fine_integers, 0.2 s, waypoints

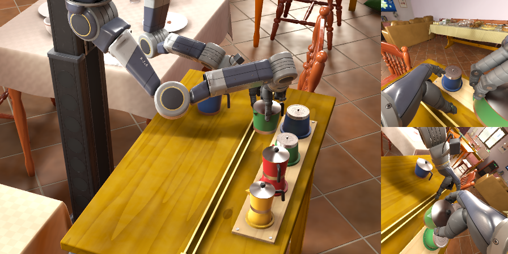R 517 0 165, -1 0 -100, -33 94 1, 73, tips 16 6 124, 23 93 126, 5 93 125, -10 43 56, -22 42 51. L 497 115 110, 53 -29 -80, -59 -80 -10, 92, tips 15 7 124, 24 -100 126, 6 -100 125, -10 -40 66, -22 -39 59. Base. Camera 827 -1453 1159, -29 76 -59, 93 36 0
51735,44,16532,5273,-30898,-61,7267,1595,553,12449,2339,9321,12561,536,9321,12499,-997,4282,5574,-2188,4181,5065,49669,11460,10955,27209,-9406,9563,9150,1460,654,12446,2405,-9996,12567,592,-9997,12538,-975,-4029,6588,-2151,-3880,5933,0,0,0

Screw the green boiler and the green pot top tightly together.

56922,-808,17453,4338,-31119,-94,5802,1934,5158,11443,2142,6810,12465,561,6819,12102,-1030,4223,5600,-2117,4101,5130,50113,5567,10611,26456,-7075,12193,9153,1476,571,12445,2399,-9991,12569,587,-10014,12537,-980,-4030,6552,-2075,-3944,5954,1,-7,2
